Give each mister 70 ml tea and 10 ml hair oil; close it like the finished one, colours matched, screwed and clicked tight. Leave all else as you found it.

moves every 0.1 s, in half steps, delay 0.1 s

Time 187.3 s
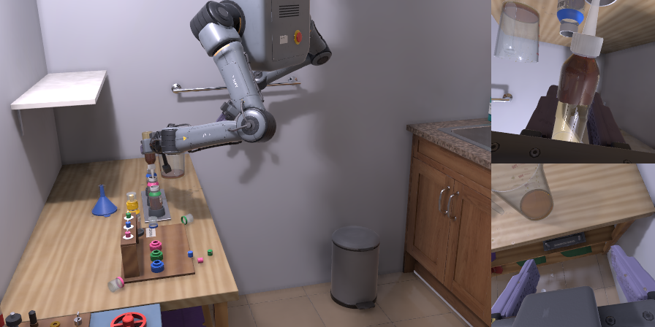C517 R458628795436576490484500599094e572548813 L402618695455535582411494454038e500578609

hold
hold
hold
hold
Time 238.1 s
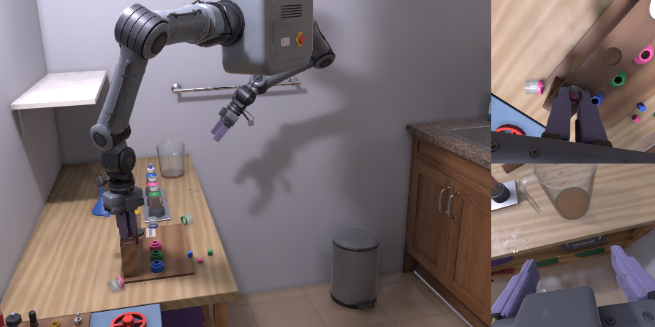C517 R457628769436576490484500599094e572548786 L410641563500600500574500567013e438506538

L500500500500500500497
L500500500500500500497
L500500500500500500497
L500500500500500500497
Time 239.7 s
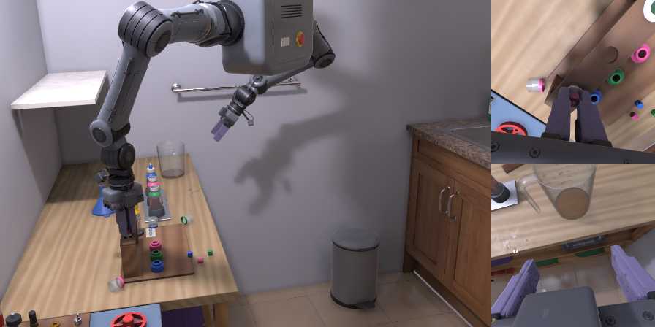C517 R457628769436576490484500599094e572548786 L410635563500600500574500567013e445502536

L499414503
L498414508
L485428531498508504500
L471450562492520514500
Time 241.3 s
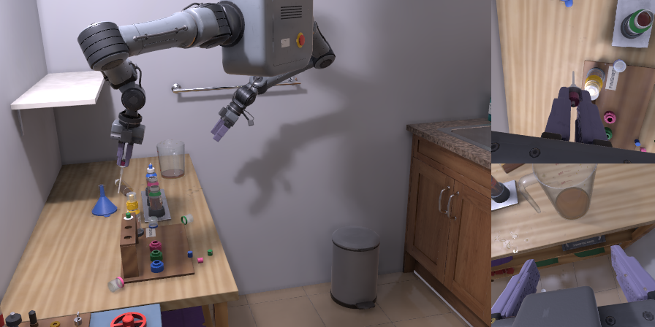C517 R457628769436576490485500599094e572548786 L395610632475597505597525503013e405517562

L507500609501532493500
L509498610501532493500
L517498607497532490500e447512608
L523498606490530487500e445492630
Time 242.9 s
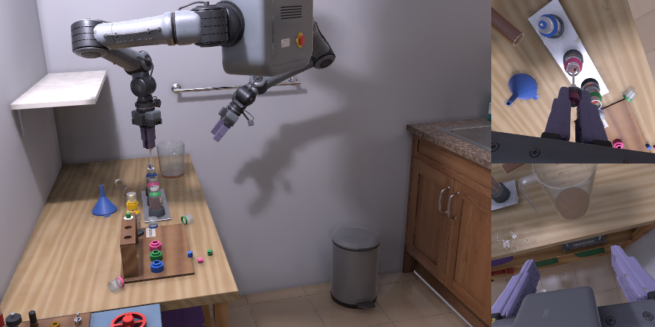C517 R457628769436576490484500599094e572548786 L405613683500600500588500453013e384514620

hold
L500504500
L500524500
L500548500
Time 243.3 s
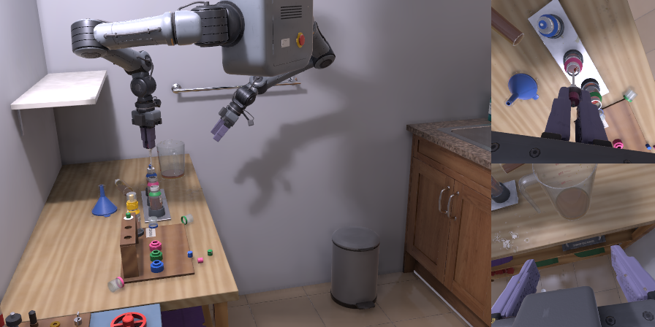C517 R457628769436576490484500599094e572548786 L405614683500600500588500453013e384515620

L500572500
L500586500
L502584499
L502570499
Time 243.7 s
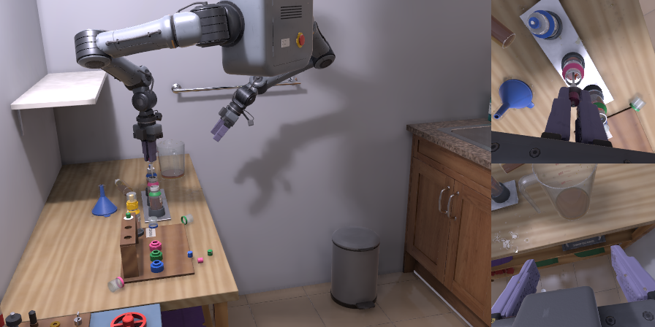C517 R457628769436577490484500599094e572548786 L405628683500600500588500453013e385522622

L500550500
L498532501500500500517
L500516500
hold
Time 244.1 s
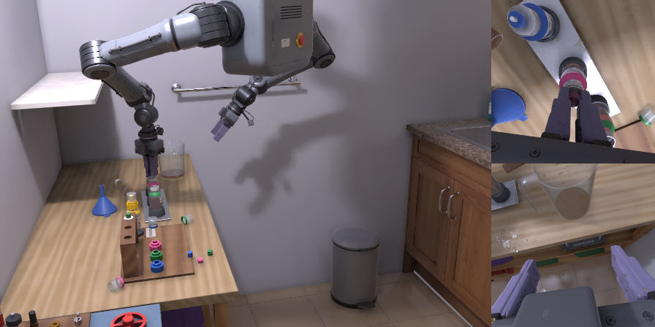C517 R457628769436577490484500599094e572548786 L405640683500600500588500453013e387530624

hold
hold
hold
hold
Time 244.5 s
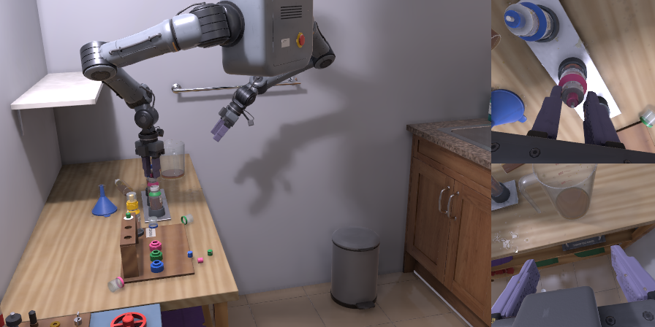C517 R457628769436576490484500599094e572548786 L405641683500600500588500453030e387530624

hold
hold
hold
hold
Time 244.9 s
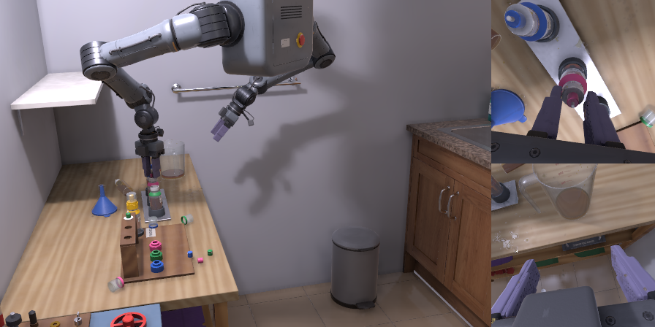C517 R457628769436576490484500599094e572548786 L405640683500600500588500453030e387530624

hold
hold
hold
hold
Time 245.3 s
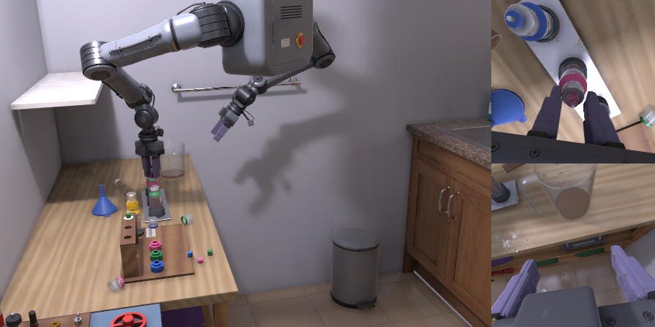C517 R457628769436576490484500599094e572548786 L405640683500600500588500453030e387530624

hold
hold
hold
hold
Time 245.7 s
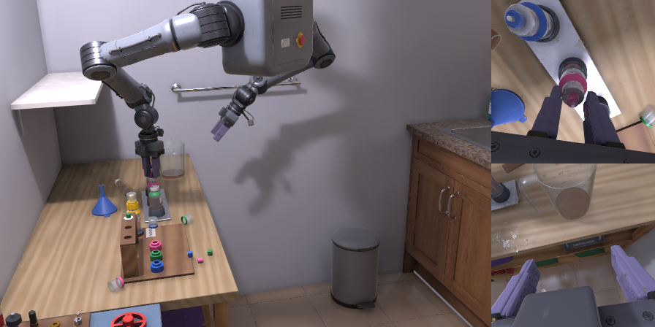C517 R457628769436576490484500599094e572548786 L405640683500600500588500453030e387530624

hold
hold
hold
hold
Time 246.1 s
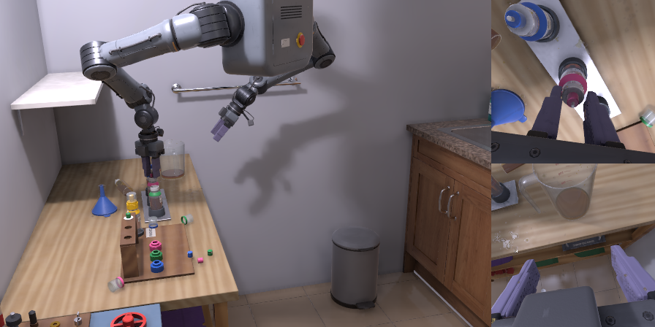C517 R457628769436576490484500599094e572548786 L405640683500600500588500453030e387530624

hold
hold
hold
hold
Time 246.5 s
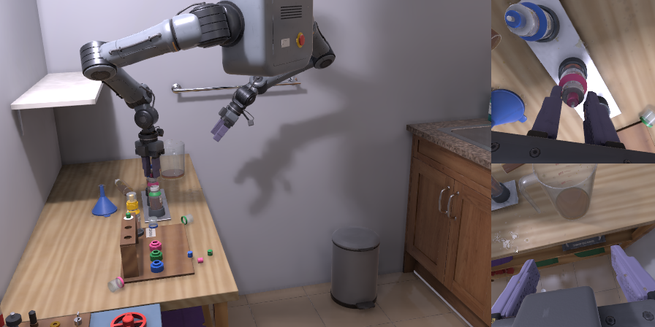C517 R457628769436576490484500599094e572548786 L405640683500600500588500453030e387530624

hold
hold
hold
hold
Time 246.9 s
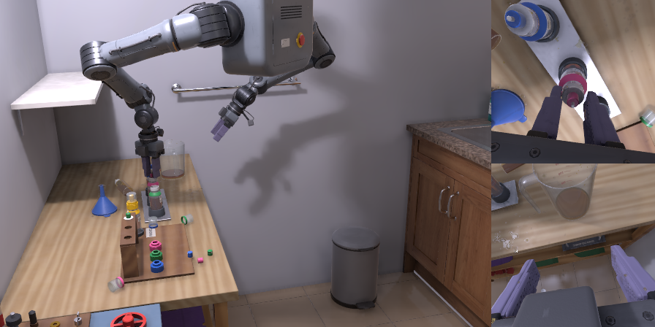C517 R457628769436576490484500599094e572548786 L405640683500600500588500453030e387530624

hold
hold
hold
L500496500
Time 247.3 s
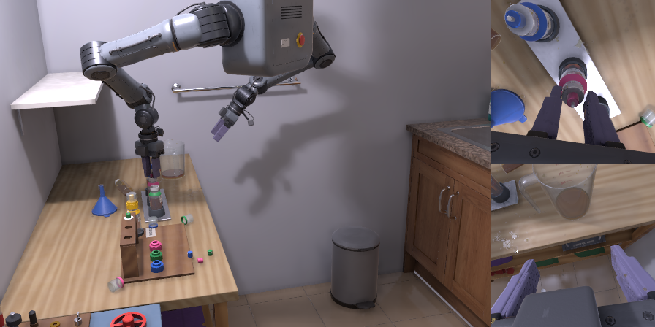C517 R457628769436576490484500599094e572548786 L405640683500600500588500453030e387530624

L500476500
L498454497500496500500
L498444476500482500500
L498446453500464500503
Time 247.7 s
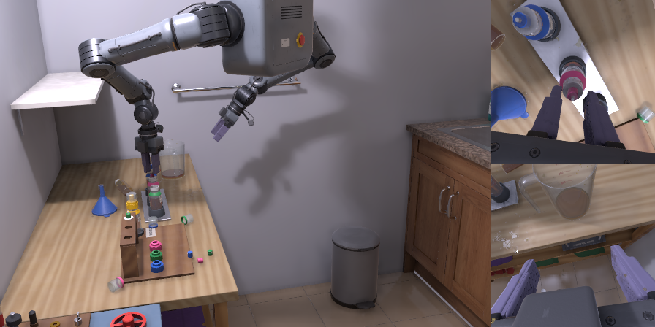C517 R457628769436576490484500599094e572548786 L405634682500600500590500456030e385525620

L500464422500444500500
L498480402500428500500e507484399
L497488394499422498500
L497488394500422500500
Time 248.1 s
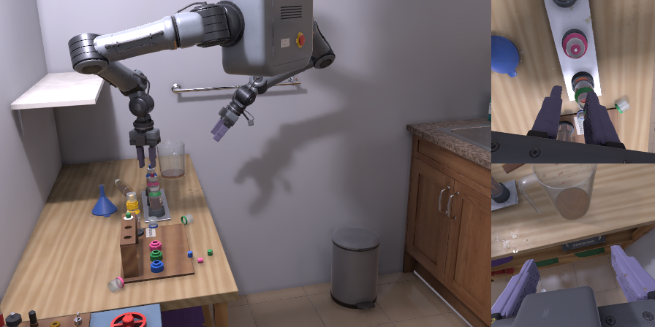C517 R457628769436576490484500599094e572548786 L405627667500600500600500493030e386522605

L499488393500422500500
L498488395500420500500
L497488394499420498500
L497488394499422498500
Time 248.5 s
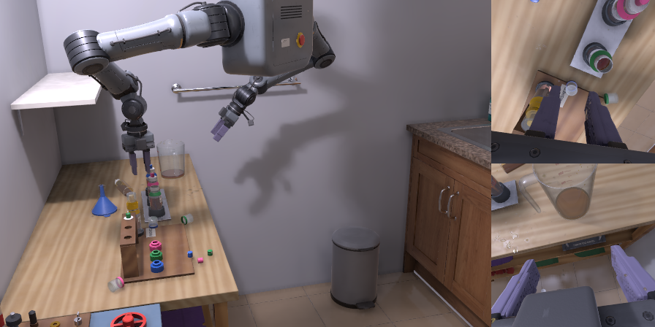C517 R457628769436576490484500599094e572548786 L404623640500600501582500558033e397518572

L497488394498422501500
L497490394498422501500
L497490394500422500500
L498488395500422500500
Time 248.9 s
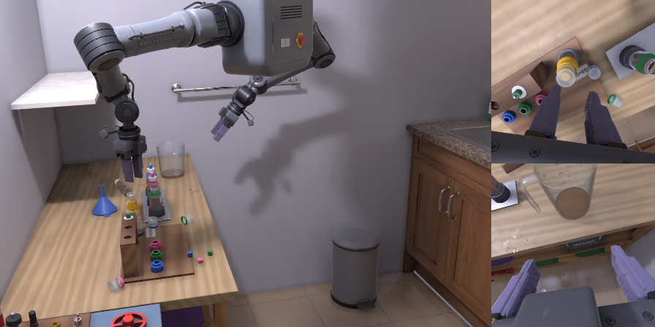C517 R457628769436576490484500599094e572548786 L403621616500600500534500594033e416512551

L498492400500424500500
Re500500500 L497500410500432500500e577484454
L499520445500458500500
L498534480
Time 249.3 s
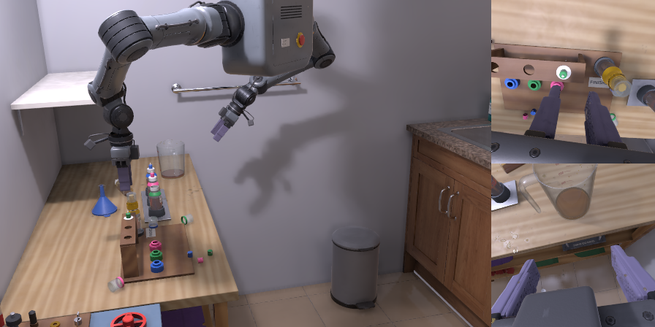C517 R457628769436576490484500599094e572548786 L403620597500600500485500599033e430508542

L499526498
hold
hold
hold
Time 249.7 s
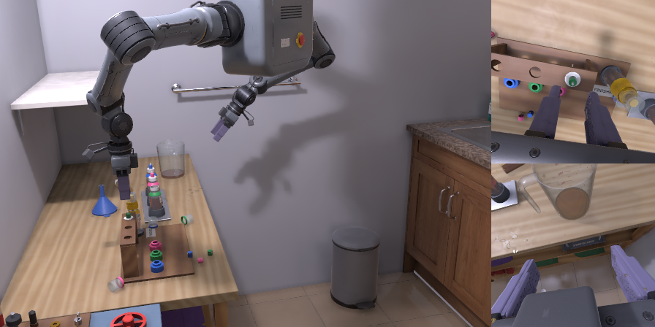C517 R457628769436576490484500599094e572548786 L403625595500600500479500598033e429509542

L500500500
hold
hold
hold
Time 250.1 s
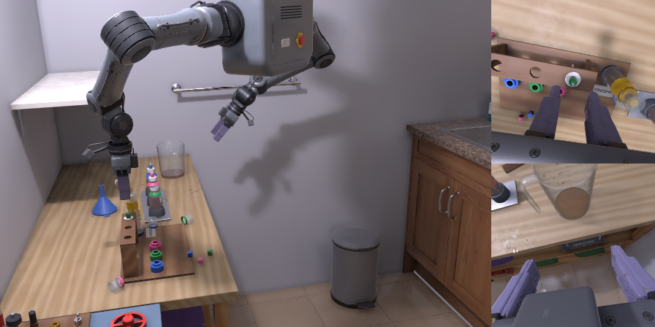C517 R457628769436576490484500599094e572548786 L403625595500600500479500598033e429509542

hold
hold
L500518500
L500538500
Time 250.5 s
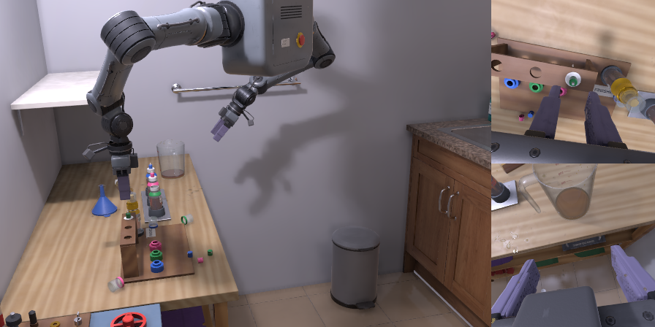C517 R457628769436576490484500599094e572548786 L403625595500600500479500598033e428509543

L501552502
L503558501
L503552501
L503540501
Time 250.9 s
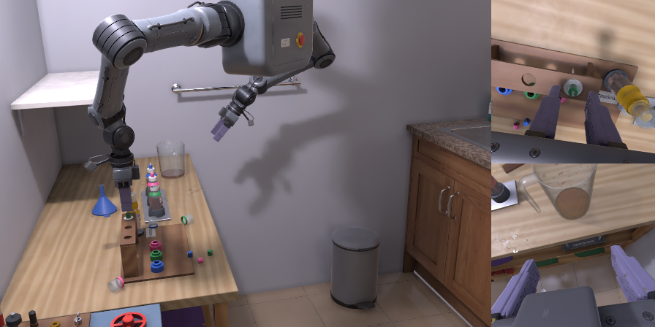C517 R457628769436577490485500599094e572548786 L403635595500600500479500598033e422511546

L500522500
hold
hold
L500500500500500500496
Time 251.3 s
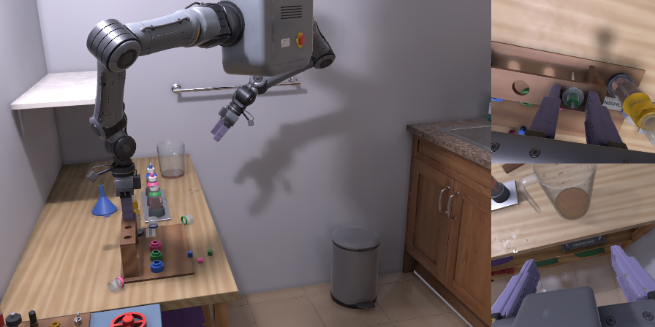C517 R457628769436576490484500599094e572548786 L403641595500600500479500598033e419513549

L500500500
hold
hold
L500500500500500500496
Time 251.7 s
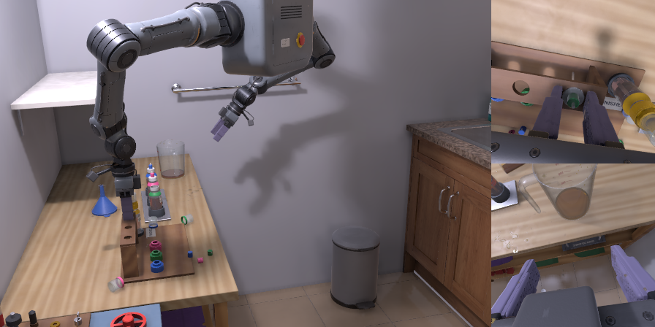C517 R457628769436576490484500599094e572548786 L403641595500600500479500598029e419513549

hold
L500500500500500500496
hold
L500500500500500500496
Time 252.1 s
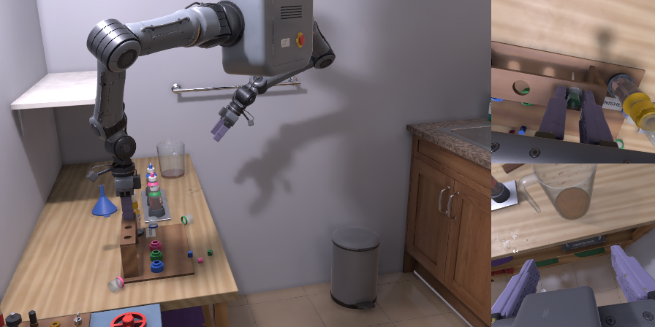C517 R457628769436576490484500599094e572548786 L403641595500600500479500598021e419513549

hold
L500500500500500500496
hold
L500500500500500500497
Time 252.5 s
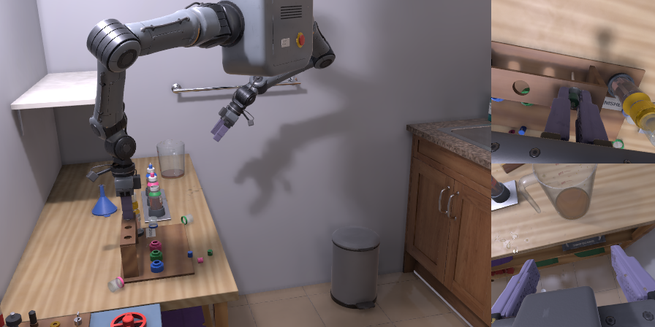C517 R457628769436576490484500599094e572548786 L403641595500600500479500598014e419513549

hold
L500500500500500500497
L500500500500500500497
L500500500500500500497
